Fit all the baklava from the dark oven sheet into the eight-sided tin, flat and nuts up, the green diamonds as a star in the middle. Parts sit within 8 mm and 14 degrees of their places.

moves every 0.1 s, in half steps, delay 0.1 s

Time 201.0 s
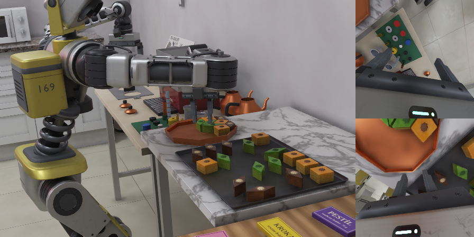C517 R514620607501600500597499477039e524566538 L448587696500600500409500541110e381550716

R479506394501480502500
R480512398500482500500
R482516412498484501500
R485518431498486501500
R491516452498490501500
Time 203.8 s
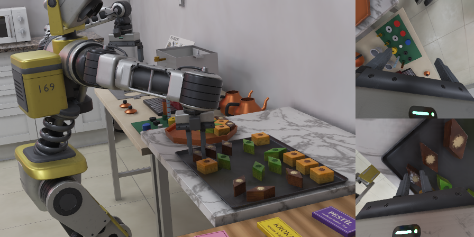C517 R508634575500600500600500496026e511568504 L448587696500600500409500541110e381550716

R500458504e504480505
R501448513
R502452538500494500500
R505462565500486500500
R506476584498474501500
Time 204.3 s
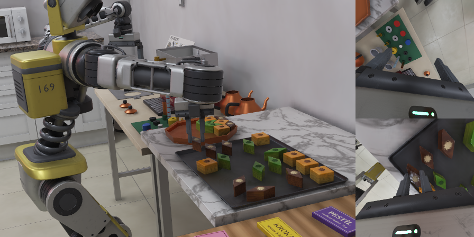C517 R508623579500600500600500498025e513565507 L448587696500600500409500541110e381550716

R507486592498466501500
R506494595500462500500
R506498595502460499500
R506500595502460499500
R506500595502462499500e511494597
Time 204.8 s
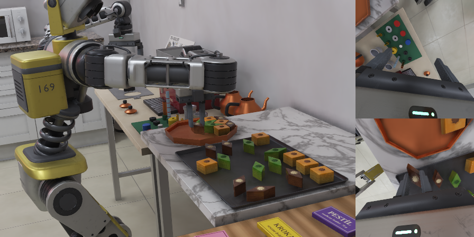C517 R509620603500600499596500528025e524565532 L448587696500600500409500541110e381550716

R506500595500462500500
R506500595500460500500
R508500594502460499500
R508500594502462499500
R506500595502462499500
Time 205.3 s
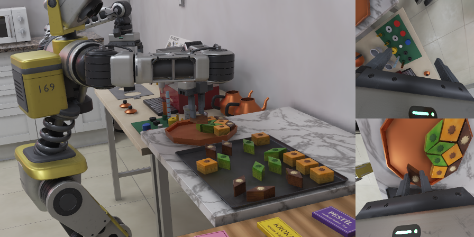C517 R511620628500600499580500560025e524565557 L448587696500600500409500541110e381550716

R506502595502460499500
R508504594502460499500
R506508590500462500500
R504512580500466500500
R505514567502472499500
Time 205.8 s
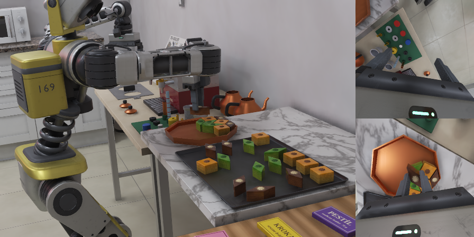C517 R513620653500600500553501584025e517564581 L449587696500600500409500541110e381550716

R505512545502480499500
R502508527502488499500
R501504513
R501502504
hold
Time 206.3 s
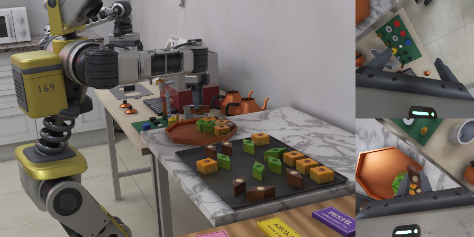C517 R513623664500600500539500592025e510565592 L448587696500600500409500541110e381550716

hold
R500510500500498500500
R500522500
R500530500
R503532501
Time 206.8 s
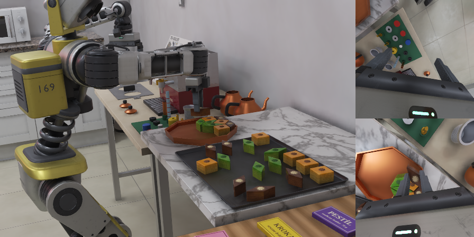C517 R513626664500600500538500592025e510567592 L448587696500600500409500541110e381550716

R503530501500506500500
R504526500500510500500
R504520499500510500500
R502514499
hold
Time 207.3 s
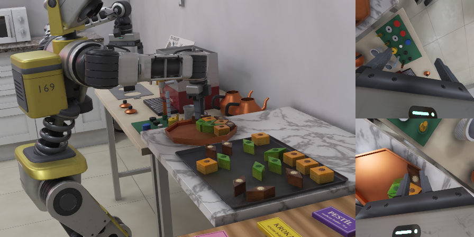C517 R514633664500600500543500590025e509570592 L448587696500600500409500541110e381550716

R500502500500502500500
hold
hold
R500500500500500500510
hold
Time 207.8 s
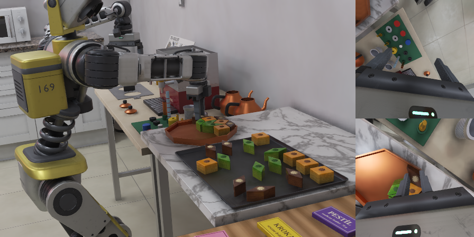C517 R514633664500600500544500590035e509571592 L448587696500600500409500541110e381550716

hold
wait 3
R500490500
R502478499
R504460490
R512450476500502500500
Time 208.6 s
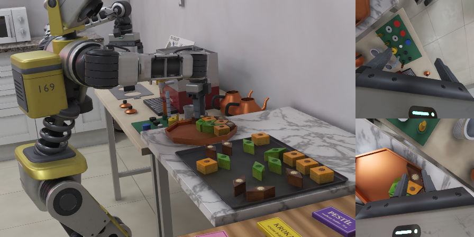C517 R515629663500600500544500590036e510568591 L448587696500600500409500541110e381550716

R522452448500506500500
R534464424500510500500
R540478406500514500500
R541488399498516501500
R542496397498516501500
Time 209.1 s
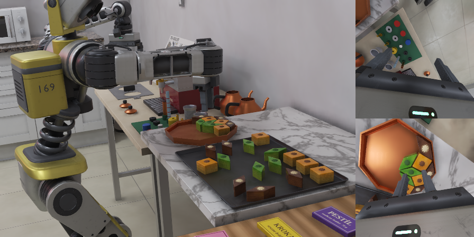C517 R523620643501600500553500585036e521564571 L448587696500600500409500541110e381550716

R543500398498516501500
R543500398500516500500
R543500398500516500500
R542500397498516501500
R542502397499516503500
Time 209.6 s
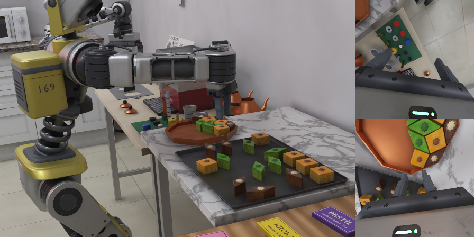C517 R534620619501600500564499577036e525564549 L448587696500600500409500541110e381550716

R543506398500516500500
R542510401500516500500
R536514414498514501500
R530518430498510501500
R522516452500508500500
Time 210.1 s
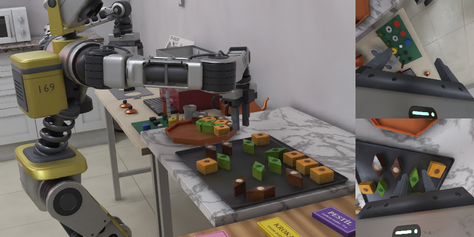C517 R545623592500600500574500567036e521565524 L448587696500600500409500541110e381550716

R514512471
R506506487
hold
hold
hold
R501514502498502501503
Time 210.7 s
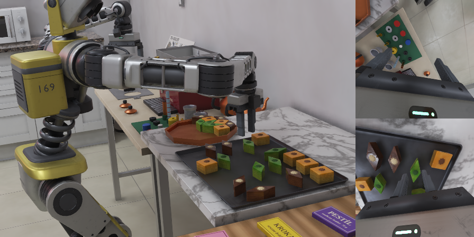C517 R546625588500600500576500565036e520565521 L448587696500600500409500541110e381550716

R501528502
R500538500
R500538500
R500532500
R500522500
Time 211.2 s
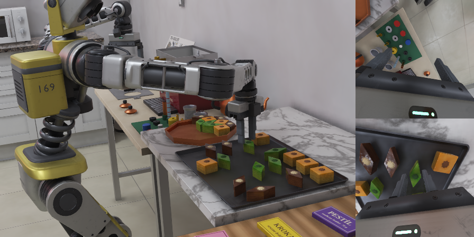C517 R546633588499600499576501565039e520569522 L448587696500600500409500541110e381550716

R500512500
hold
hold
hold
R500498500500500500485
hold
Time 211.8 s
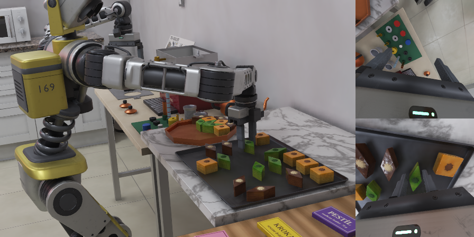C517 R547635588500600500576501565039e520569522 L448587696500600500409500541110e381550716

R500500500
hold
hold
hold
R500490500
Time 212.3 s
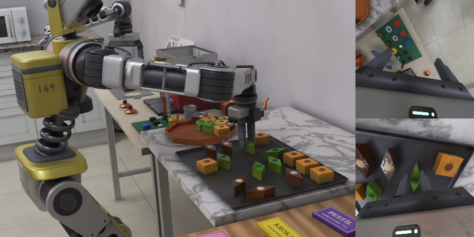C517 R547635588500600500576501565026e520569522 L448587696500600500409500541110e381550716

R500478500
R499462503
R496454506
R485454521500498500500
R469460541500496500500e510480524
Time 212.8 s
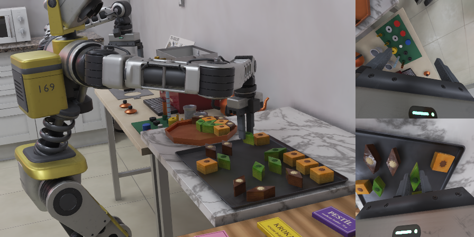C517 R546627589500600500576500565025e521567522 L448587696500600500409500541110e381550716

R455472564500492500500
R445482578500486500500
R439492585500484500500
R438496586500484500500
R436500586500484500500
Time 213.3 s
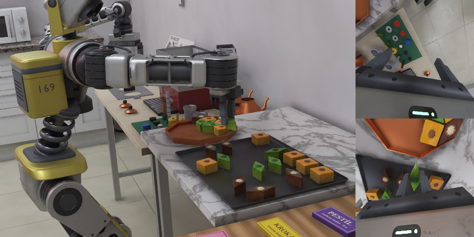C517 R533621608500600500569500572025e524564534 L448587696500600500409500541110e381550716

R438500586500486500500
R438500586500486500500
R439502585500484500500
R439504585502484499500
R440508582503486501500
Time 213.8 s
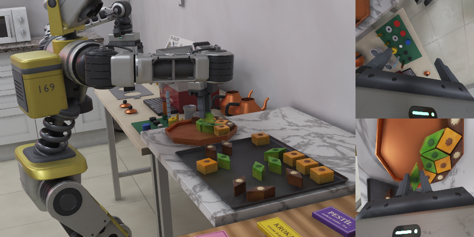C517 R516621630500600499558501581025e524565557 L448587696500600500409500541110e381550716

R449512570501488502500
R458514556500488500500
R472512537
R484508524502496499500
R494504511
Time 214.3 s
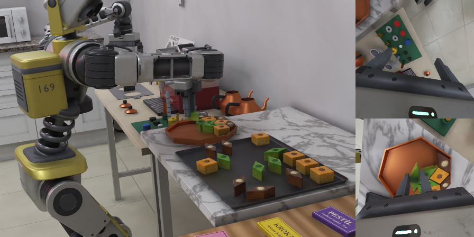C517 R505624646500600500550500587025e519567576 L448587696500600500409500541110e381550716

hold
hold
R500510500
R498520501
R497530499
R499532498500498500500
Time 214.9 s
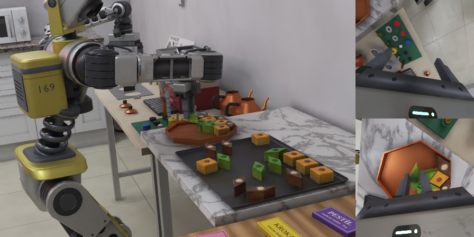C517 R504627647500600500550500587025e519569576 L448587696500600500409500541110e381550716

R504530499500496500500
R504526500500494500500
R503520501500494500500
R501514502
hold
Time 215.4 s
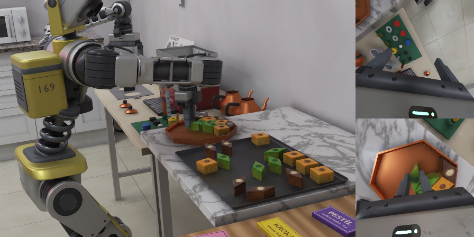C517 R504634646500600500546500589025e518572576 L448587696500600500409500541110e381550716

hold
R500502500500500500527
hold
hold
hold
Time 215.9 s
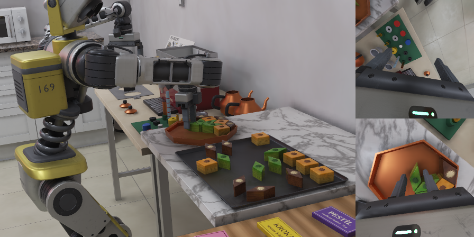C517 R505635647500600500546500589053e518573576 L448587696500600500409500541110e381550716

hold
hold
R502488499
R501474497
R507458495500498500500
R514448488498496501500
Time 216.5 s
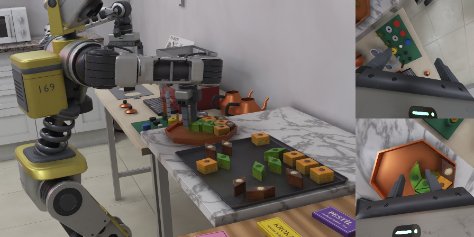C517 R505631646500600500546500589052e518571576 L448587696500600500409500541110e381550716

R537448470500488500500
R560458450500478500500
R578474436500470500500
R584486431500466500500
R588494430500464500500
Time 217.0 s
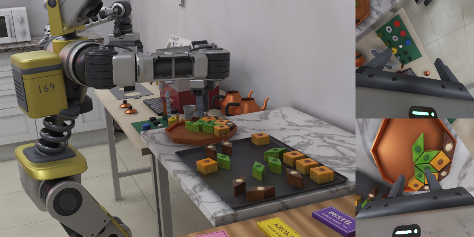C517 R519621635500600500529500596052e523565565 L448587696500600500409500541110e381550716

R588498430498464501500
R588500430498464501500
R587502428500464500500
R587506428500464500500
R584510431499464498500
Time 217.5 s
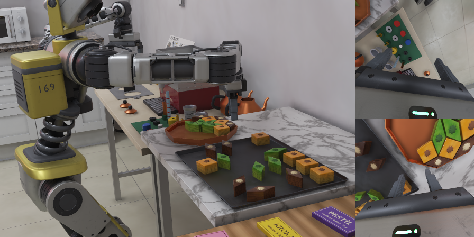C517 R542620616500600500497500600052e525564547 L448587696500600500409500541110e381550716

R575514440499468498500
R561518449500472500500
R542518466500480500500
R525512481499488498500
R510506492
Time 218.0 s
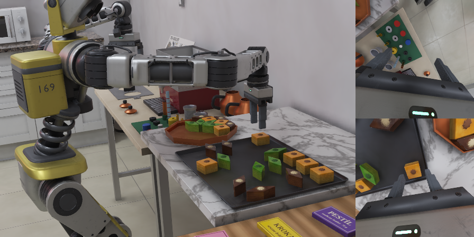C517 R558624603500600500473500596052e525565539 L449587696500600500409500541110e381550716

R503502497
hold
hold
R501514502
R501528502
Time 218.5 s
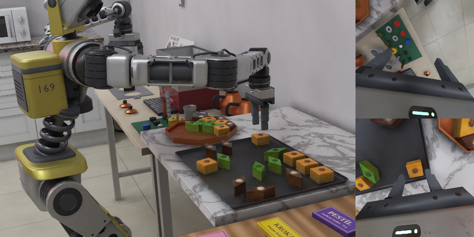C517 R559625602500600500472500596052e525565539 L448587696500600500409500541110e381550716

R500538500
R500538500
R498532501
R501522502
R500512500
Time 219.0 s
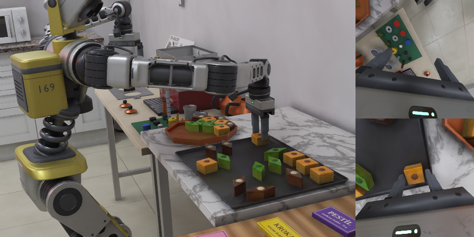C517 R559634603500600500472500596052e524570540 L448587696500600500409500541110e381550716

hold
hold
hold
R500498500500500500482
hold
hold
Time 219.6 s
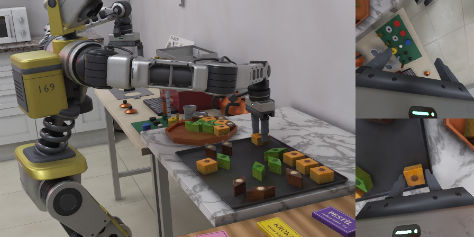C517 R559635602500600500472500596043e524570540 L448587696500600500409500541110e381550716

hold
hold
hold
R500490500
R500478500
R499460503
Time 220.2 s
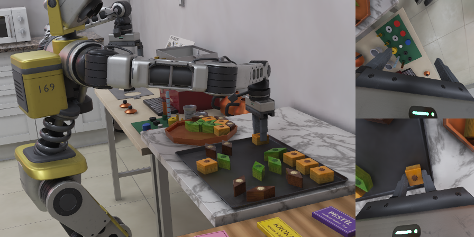C517 R559634602500600500472500596036e524570540 L449587696500600500409500541110e381550716

R492450507e501474497
R473450519e503470501
R451462533
R427474549
R416482560
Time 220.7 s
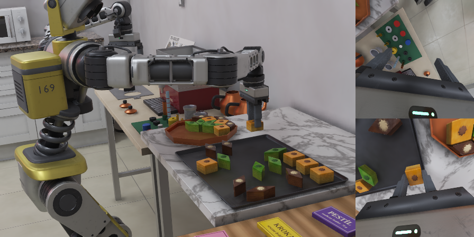C517 R554623606500600500472500596036e525564540 L448587696500600500409500541110e381551716

R409492563
R407498563
R407500563
R409500563501498502500
R409500563
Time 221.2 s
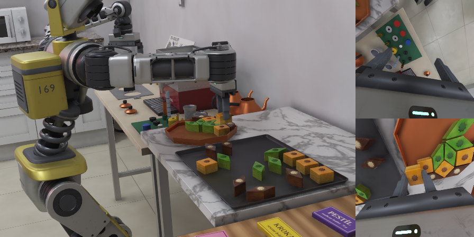C517 R528621624501600500472500596036e525564554 L448587696500600500409500541110e381551716

R407502563
R409504563
R413508561
R422512553
R436514543
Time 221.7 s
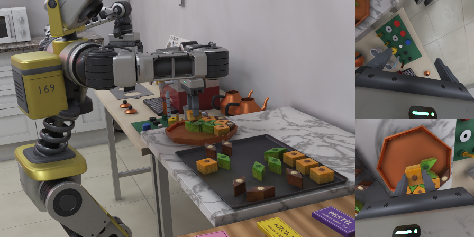C517 R506621639500600500471500596036e522565569 L448587696500600500409500541110e381551716

R456512531
R473508519
R489504509
hold
hold
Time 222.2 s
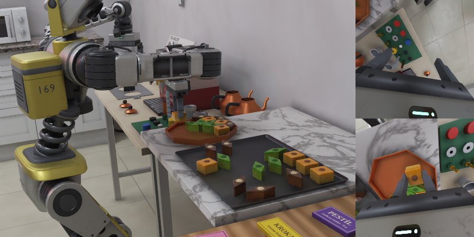C517 R495624646500600500471500596036e518567578 L448587696500600500409500541110e381551716

R499510498
R499520498
R501526497
R502528499
R501526502500498500500
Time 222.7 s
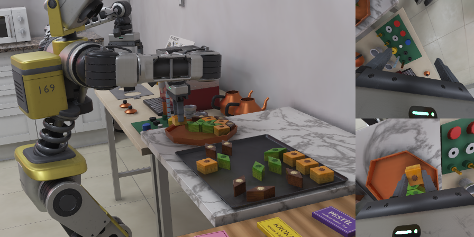C517 R495628646500600500471500596036e518568578 L448587696500600500409500541110e381551716

R501524504500496500500
R501518504
R501512502500498500500
hold
hold
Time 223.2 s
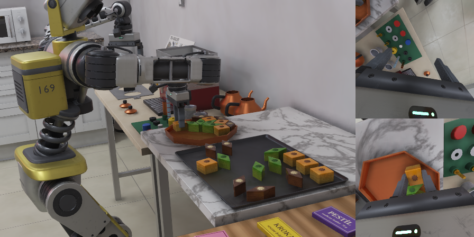C517 R495633647500600500469500595036e517571578 L448587696500600500409500541110e381551716

hold
R500500500500500500513
hold
hold
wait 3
R500490500
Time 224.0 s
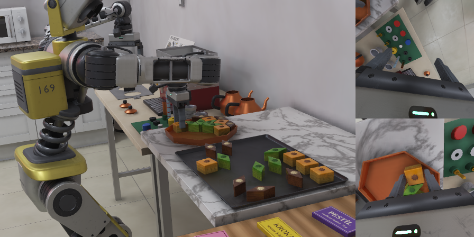C517 R495633647500600500469500595049e517571578 L448587696500600500409500541110e381551716

R501478497
R507460491
R513450478500502500500
R527452455500508500500
R541464432500514500500
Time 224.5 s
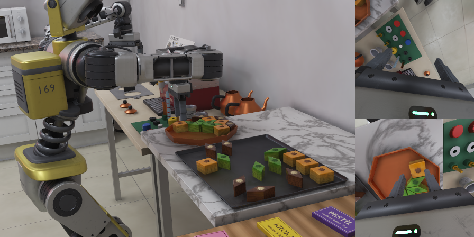C517 R498624642500600500471500596049e520566573 L448587696500600500409500541110e381551716

R552476414500520500500
R553488407498524501500
R555496407498526501500
R557500406500528500500
R557500406500528500500
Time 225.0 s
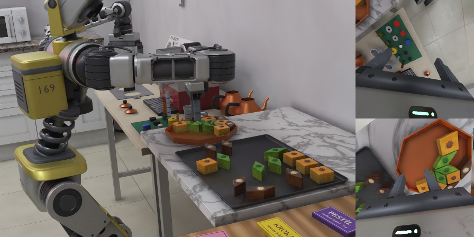C517 R511620620500600500490500599049e525564552 L448587696500600500409500541110e381551716

R554500405498526501500
R555500407498526501500
R555500407500528500500
R557500406500528500500e472492410
R557500406498526501500e470488420
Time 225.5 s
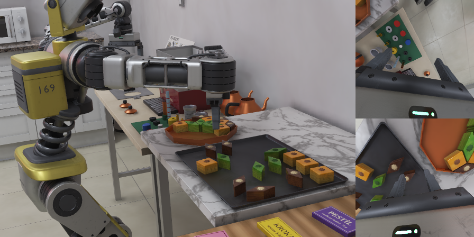C517 R528620593500600501518499598049e520564520 L449587696500600500409500541110e381550716

R557502406497526499500
R555502407499526498500
R555500407500528500500
R557498406500528500500
R557500406498526501500
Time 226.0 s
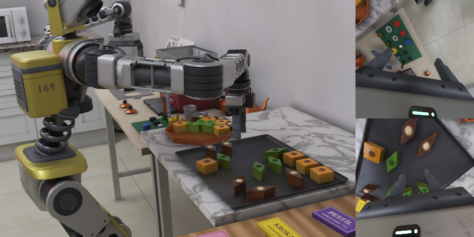C517 R541620570500600500539500592049e513562505 L448587696500600500409500541110e381550716

R555500407498526501500
R555500407500528500500
R554500405499528498500
R555506407499526498500
R554510409499526498500
